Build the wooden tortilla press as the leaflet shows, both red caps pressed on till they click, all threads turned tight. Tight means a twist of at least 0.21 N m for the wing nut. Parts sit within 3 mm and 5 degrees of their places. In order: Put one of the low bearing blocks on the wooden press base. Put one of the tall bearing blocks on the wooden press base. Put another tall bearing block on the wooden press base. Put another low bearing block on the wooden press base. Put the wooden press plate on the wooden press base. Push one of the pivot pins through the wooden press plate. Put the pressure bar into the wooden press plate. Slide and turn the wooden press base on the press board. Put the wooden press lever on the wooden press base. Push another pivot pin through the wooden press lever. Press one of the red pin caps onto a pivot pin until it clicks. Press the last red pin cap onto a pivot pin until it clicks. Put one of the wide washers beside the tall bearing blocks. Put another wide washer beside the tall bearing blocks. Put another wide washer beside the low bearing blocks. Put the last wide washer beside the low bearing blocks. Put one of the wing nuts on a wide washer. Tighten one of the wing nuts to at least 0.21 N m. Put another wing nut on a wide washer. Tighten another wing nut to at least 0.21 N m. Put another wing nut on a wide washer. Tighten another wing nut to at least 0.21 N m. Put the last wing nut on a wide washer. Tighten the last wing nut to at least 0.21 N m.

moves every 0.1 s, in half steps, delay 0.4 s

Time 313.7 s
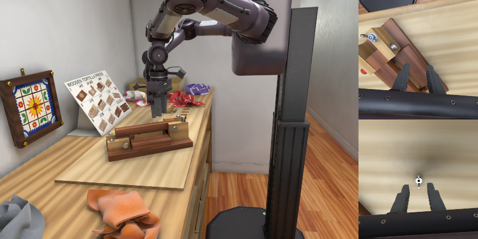C518 R462600560500600500508500600033e510494604 L478571476500600500467500406031e505475412

L480498479497426501500e498506499
L481498480500428500500e501502498
L481496480500428500500
L480496479500426500500
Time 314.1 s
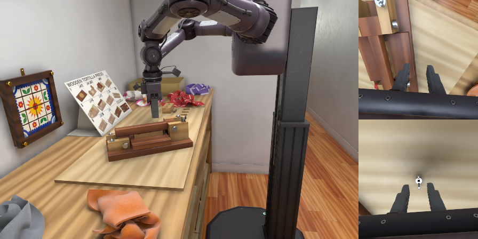C518 R462599560500600500508500600033e510494604 L473571471500600501522501402031e507477409

L481498477500426500500
L480498479499426502500
L481498480499428502500
L481496480500428500500e498498503
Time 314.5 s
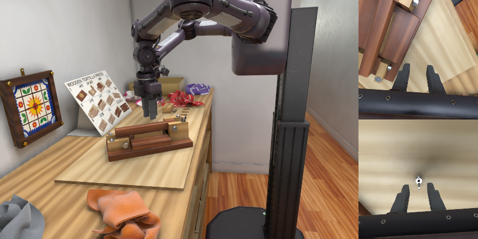C518 R462599560500600500508500600033e510494604 L468570466500600500570500429031e508478408

L480496479500426500500e495488509
L480496479500428500500e495488509
L480498479500428500500
L480498479500426500500
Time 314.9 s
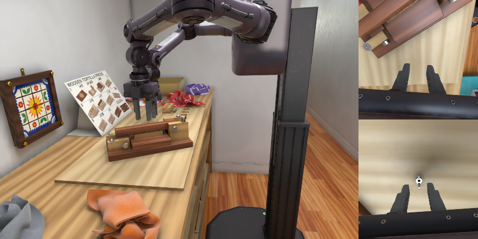C518 R462599560500600500508500600033e510494604 L464570461500600500597500477031e509481406

L481498480500426500500
L482496478500426500500
L482496478500428500500e491504508
L481498480500432500500e490500510
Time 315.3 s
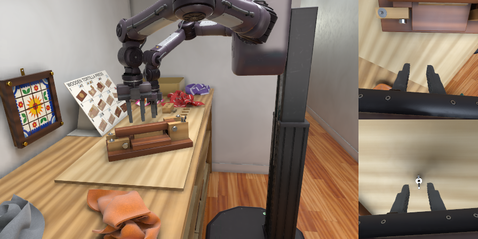C518 R462599560500600500508500600033e510494604 L459570457500600500597500526031e509479406

L485498487499448502500e492492509
L493498492499466502500e490490513
L498496496500482500500e491492511
hold
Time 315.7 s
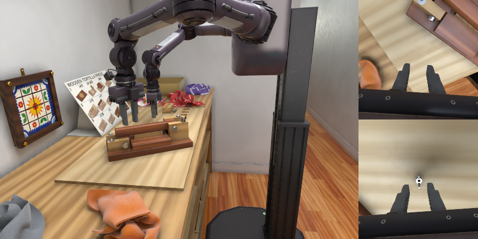C518 R462599560500600500508500600033e510494604 L454570451500600501562499578031e509481406

hold
hold
hold
R502500504 L504496505
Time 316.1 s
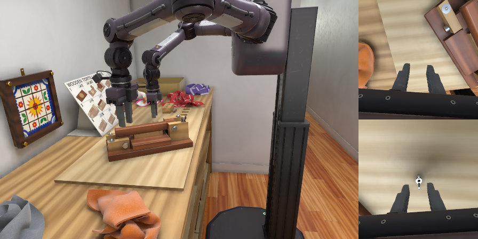C518 R462599560500600500508500600033e510494604 L451570449500600500538500592031e509479407

hold
R502498504 L504496505
hold
hold
hold
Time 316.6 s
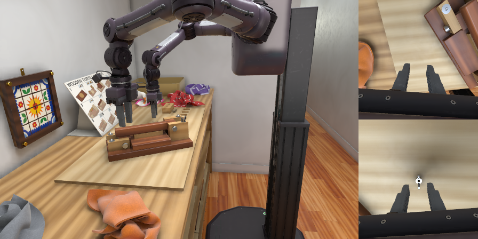C518 R462600561500600500508500600033e510494604 L451569449500600500537500593031e509479407

R503522502500506500500
R503544502500510500500
R503550502500508500500
R501540503
R502522501
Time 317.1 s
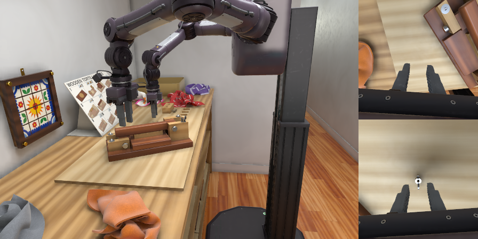C518 R462599561500600500508500600033e511494605 L451569449500600500537500593031e509479407

hold
R503498502
R503498502500500500468
hold
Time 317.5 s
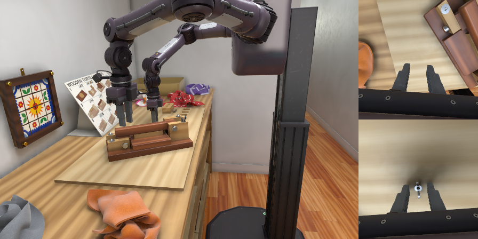C518 R462609561500600500513500599033e510500602 L451569449500600500537500593031e509479407

hold
hold
hold
hold
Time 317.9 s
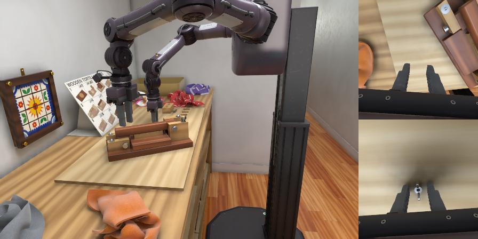C518 R462610561500600500513500599033e510500602 L451569449500600500537500593031e509479407

hold
hold
R502480504
R503460502500498500500
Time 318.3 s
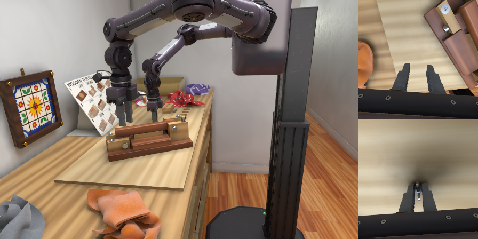C518 R462610561500600500513500599013e510500602 L451569449500600500537500593031e509479407

R506442494500492500500
R513436485500480500500
R524442470500460500500
R535458455500442500500e495462485
R540468447500432500500e489464471
